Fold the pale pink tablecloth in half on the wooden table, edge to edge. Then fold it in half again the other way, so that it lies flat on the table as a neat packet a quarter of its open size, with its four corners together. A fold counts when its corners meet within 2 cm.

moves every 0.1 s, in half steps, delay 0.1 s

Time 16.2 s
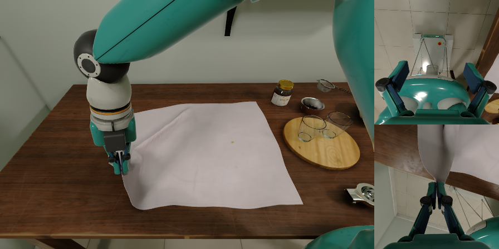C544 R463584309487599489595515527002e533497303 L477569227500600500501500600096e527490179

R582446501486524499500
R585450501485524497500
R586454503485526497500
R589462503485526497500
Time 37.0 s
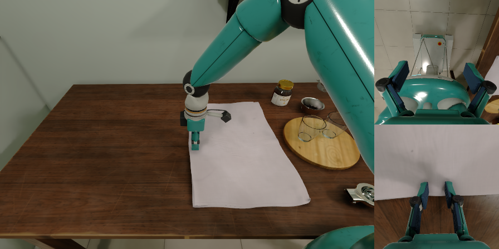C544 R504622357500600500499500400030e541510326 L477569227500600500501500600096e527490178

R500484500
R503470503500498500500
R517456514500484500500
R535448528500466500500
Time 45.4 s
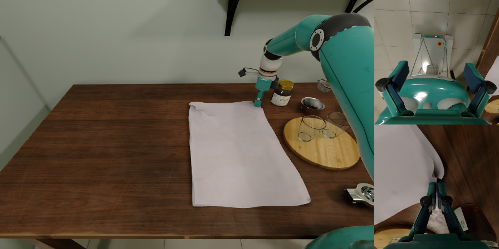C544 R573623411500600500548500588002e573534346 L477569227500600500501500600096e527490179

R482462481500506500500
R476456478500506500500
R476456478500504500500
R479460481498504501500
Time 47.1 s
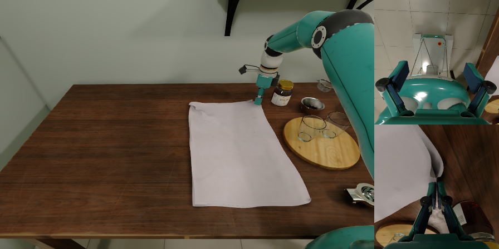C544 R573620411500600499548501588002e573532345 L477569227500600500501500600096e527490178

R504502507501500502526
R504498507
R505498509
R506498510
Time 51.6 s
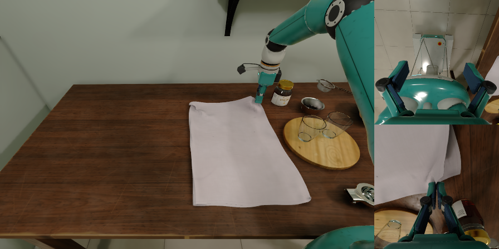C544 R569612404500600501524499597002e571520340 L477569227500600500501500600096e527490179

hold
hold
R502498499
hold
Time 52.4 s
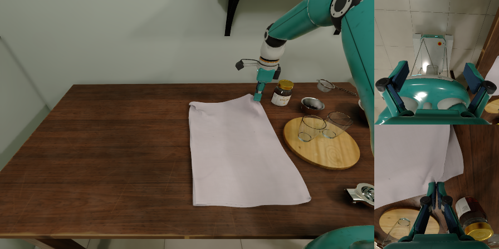C544 R566607401500600500529500596002e570517338 L478569227500600500501500600096e527490178

R452438459499524498500
R448438455498526501500
R447440453498526501500
R444442453498528501500
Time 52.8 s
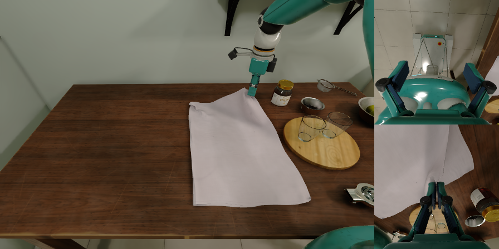C544 R555594392500600500546500589002e567505329 L477569227500600500501500600096e527490179

R442446450500528500500
R440450448500530500500
R438458445498532501500
R434468443498532501500
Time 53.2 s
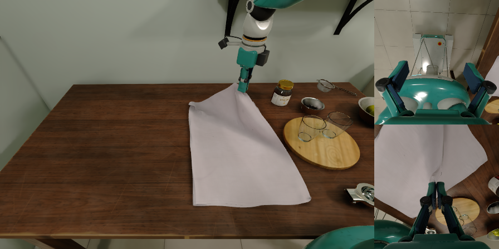C544 R542583381500600501565499576002e564496319 L477569227500600500501500600096e527490179

R432476442498532501500
R431482440498534501500
R431494440498536501500
R431506440498536501500
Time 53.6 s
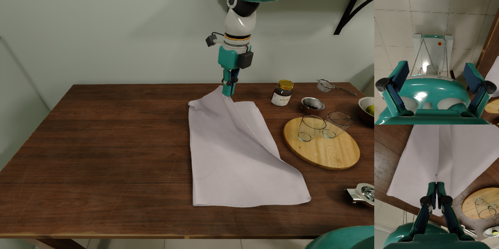C544 R526578368500600500582500558002e562491313 L477569227500600500501500600096e527490179

R434520443500534500500
R435532445500532500500
R440544448498530501500
R447556453498526501500
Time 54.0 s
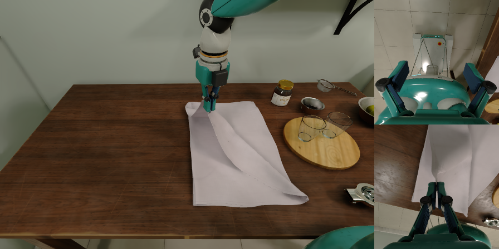C544 R512584355501600500593499536002e558491311 L477569227500600500501500600096e527490179

R452566459501524502500
R456570464501522502500
R460572465498516501500
R466574469498508501500
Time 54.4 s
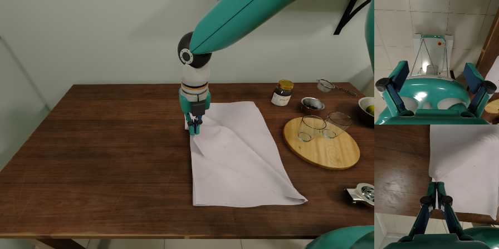C544 R501599347501600500598499519002e549496314 L477569227500600500501500600096e527490178

R472572474501504502500
R478564480
R484552487
R491538492
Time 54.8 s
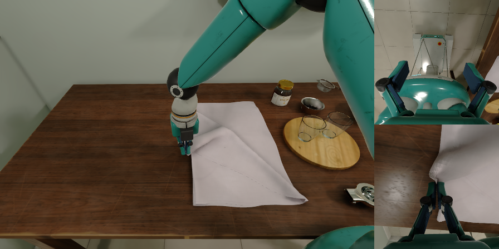C544 R495615341500600500599500516002e540503318 L477569227500600500501500600096e527490178

R493524495500500500512
R495508497
R493498498500500500525
R492496499
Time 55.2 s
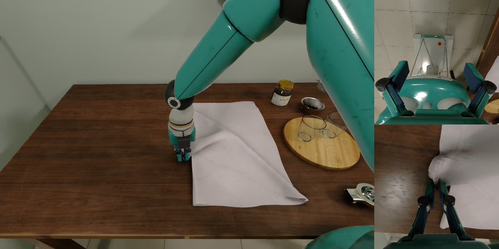C544 R493620340500600500599500516014e536507320 L477569227500600500501500600096e527490178

R490498498
R489498496
R489492496
R490480498
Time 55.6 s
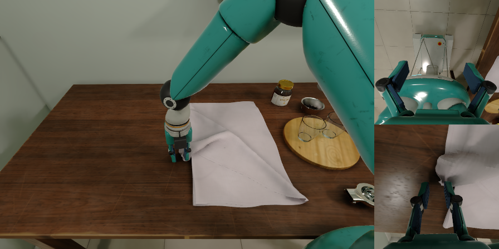C544 R491619340501600500599499516028e535508320 L477569227500600500501500600096e527490179

R497468500
R507456502
R510462502
R506480500
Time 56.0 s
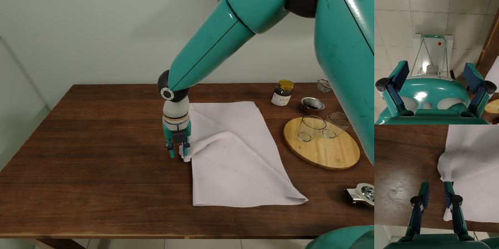C544 R491612340500600500599500516028e537505318 L477569227500600500501500600096e527490179

hold
hold
hold
R499500524498504501500
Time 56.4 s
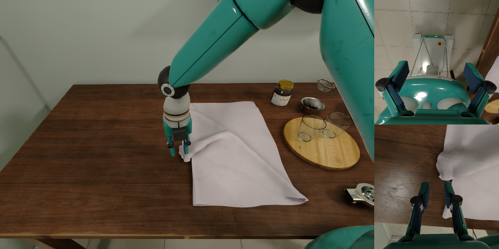C544 R491611340500600500599500516028e538503317 L477569227500600500501500600096e527490179

R497502549498510501500
R497506568500514500500
R496506576502516499500
R496510576500516500500
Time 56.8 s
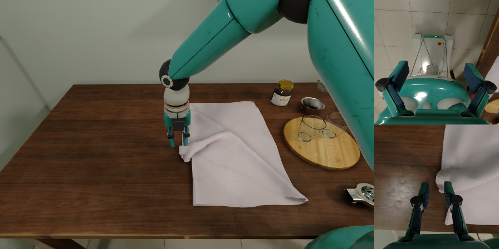C544 R490612351500600500600500508028e537507321 L477569227500600500501500600096e527490178

R496518569501516502500
R496532545
R500540518500504500500
R500536503
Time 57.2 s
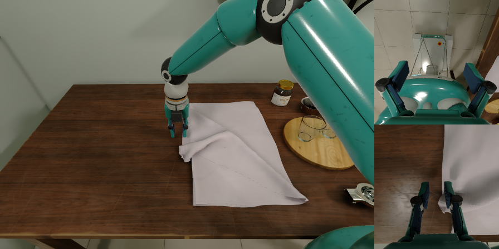C544 R489618364500600499600500499028e535516327 L477569227500600500501500600096e527490178

R500526500
R490512503503506500500
R478504505503512500500
R467504507500516500500
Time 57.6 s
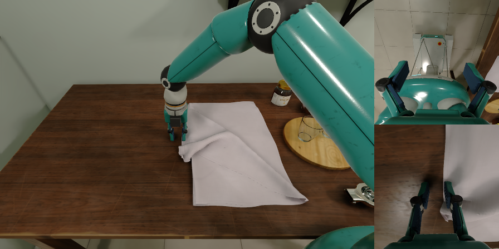C544 R488623364500600500600500496028e533520328 L478569227500600500501500600096e527490179

R462504508498518501500
R461504510498520501500
R462504508501520502500
R465504506501518502500
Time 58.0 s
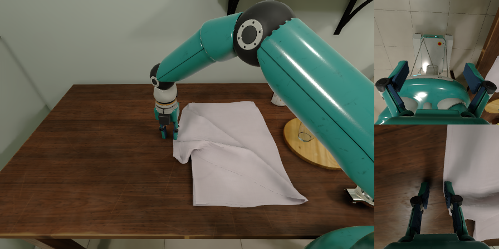C544 R480623367501600500598499482028e528525328 L478569227500600500501500600096e527490179

R471502503500514500500
R481492503498508501500
R493476501
R504456499501500502500
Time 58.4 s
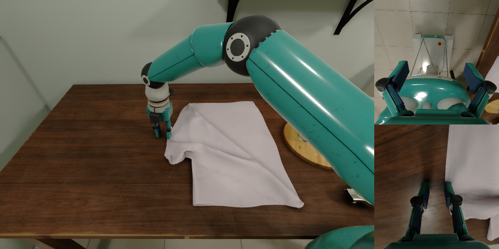C544 R475622367501600499596499473028e525530328 L477569227500600500501500600096e527490178

R509448495
R507464496
hold
hold
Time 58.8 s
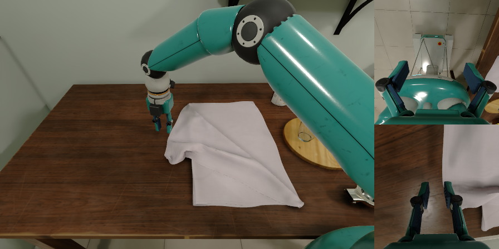C544 R476614367500600500596500473028e527524327 L477569227500600500501500600096e527490179

hold
R522480486496498501500
R545462470490498501500
R564454459487496500500
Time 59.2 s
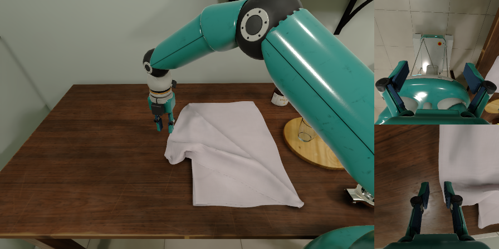C544 R479612365500600498597500474028e528522326 L477569227500600500501500600096e527490178

R576458451484494500503
R581468447482494500500
R586478443482494500500
R588488444482492500500
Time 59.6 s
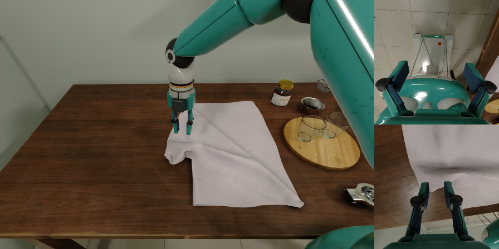C544 R496604354500599486598497478030e540508323 L477569227500600500501500600096e527490179

R588494444482492500500
R590498442480494501500
R590498442480494501500
R588498444480492501500
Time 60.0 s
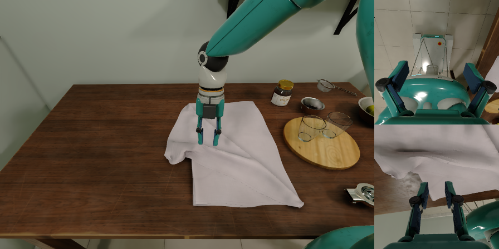C544 R515603341499596473599496484031e552499319 L477569227500600500501500600096e527490179

R588498444481492503503
R588498444483494501500
R588496444482494500504
R587496442480492501500
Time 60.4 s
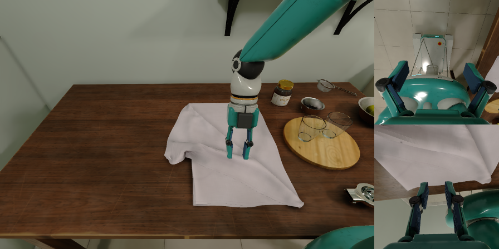C544 R534603328499592461599496489033e561494315 L477569227500600500501500600096e527490179

R587500442481492503500
R588504444481494503500
R587510445481494503500
R584522447483494501500
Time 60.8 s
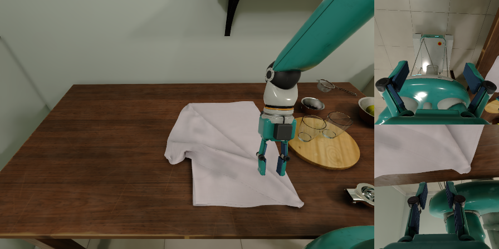C544 R553604316498586448600498494035e567491313 L477569227500600500501500600096e527490179

R578530450484494500500
R564532459486494502500
R551530470488496502500
R528518484
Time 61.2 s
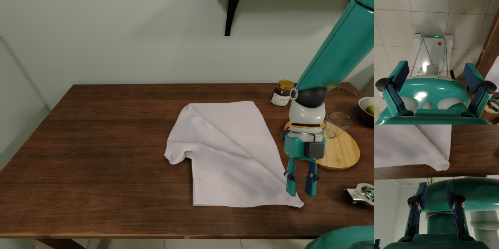C544 R569610305499579439600500498035e571495318 L478569227500600500501500600096e527490179

R510504494499498498500
hold
hold
hold
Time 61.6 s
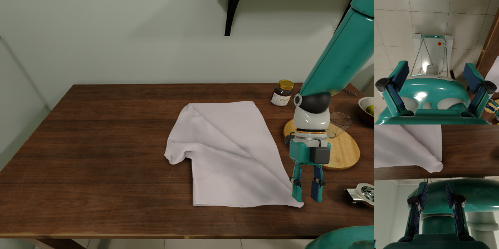C544 R571612304499578438600500499035e572497321 L477569227500600500501500600096e527490179

hold
R502514499
R502532499
R502538499
R502534499
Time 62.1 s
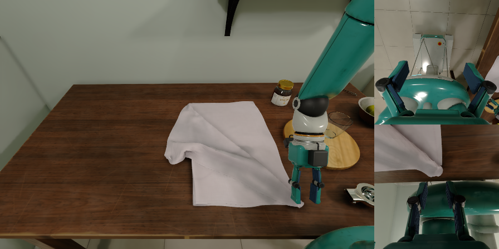C544 R571616304500578438600500499035e572500324 L477569227500600500501500600096e527490178

R502528499
R500520500500500500493
R498508501
R496506501503500500486
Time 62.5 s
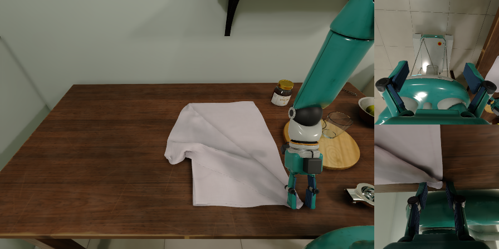C544 R571622303499578437600500499035e572505329 L477569227500600500501500600096e527490178

R496506501
R496506501502500499490
R496506501
R496506501502500496492
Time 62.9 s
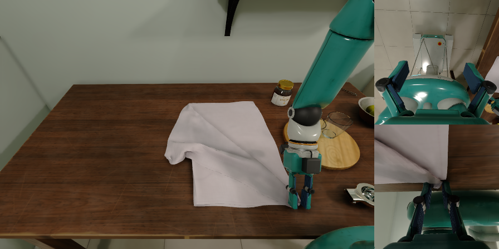C544 R570622303498578437600501499017e572505329 L477569227500600500501500600096e527490179

R496506501
R496506501502500499495
R496506501
R496504501
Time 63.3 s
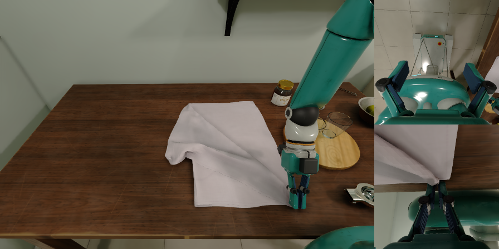C544 R569622303499578437600501499003e571505329 L478569227500600500501500600096e527490179

R496504501
hold
R498502501
R498498501
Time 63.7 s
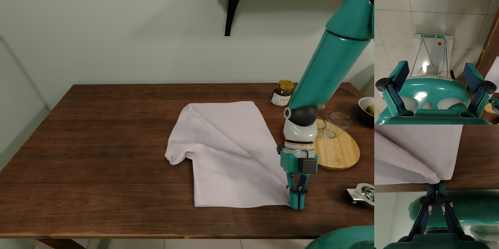C544 R568622303499578437600500499003e571505329 L478569227500600500501500600096e527490178

R496488501502500499500
R493476501503500497500
R491464502504500499500
R490458501504500499500
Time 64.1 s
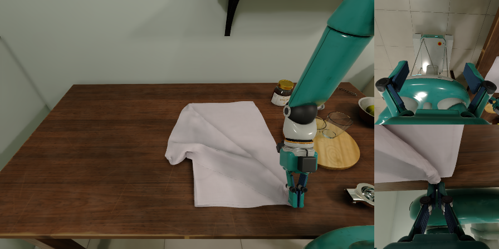C544 R567619304500579438600499499003e570502327 L477569227500600500501500600096e527490178

R488456502504500499500
R488460502503498497500
R494476502
R500492500500500500500
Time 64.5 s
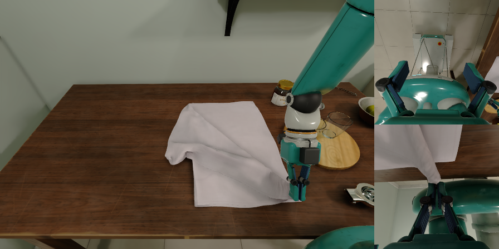C544 R565611304502581441600498500003e569495318 L477569227500600500501500600096e527490179

hold
hold
R500498500
hold
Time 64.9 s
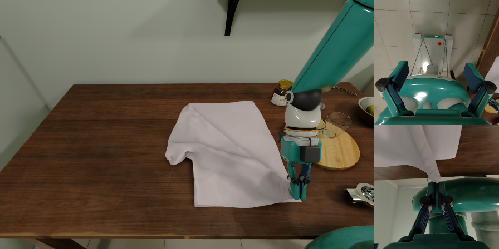C544 R565610304502581441600498500003e569494317 L478569227500600500501500600096e527490178

R494486500500500497500
R483464499505498493500
R472444498509496489500
R465430496512496487500
